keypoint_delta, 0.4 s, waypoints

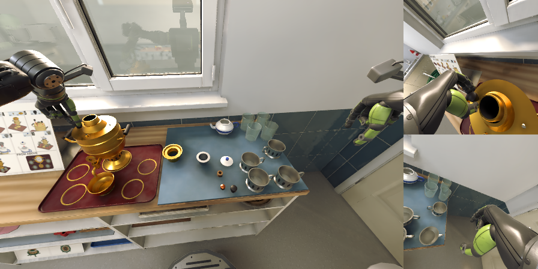R 407 242 278, 1 100 -1, 39 0 92, 38, tips 15 10 124, 15 84 125, 6 43 74, -10 40 66, -22 39 60. L -458 301 404, 0 100 -1, 85 0 -53, 27, tips 15 -26 124, 24 -68 125, 6 -68 125, -10 -41 65, -21 -39 57. Base. Head -6 42. Camera 545, 0 67 74, 100 0 0

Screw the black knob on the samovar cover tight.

R500500500498500495501500504t500500500i500500500m500500500r500500500l500500500 L500501500492500504509500495t500496500i500506500m500506500r500500501l500500501 B500500500
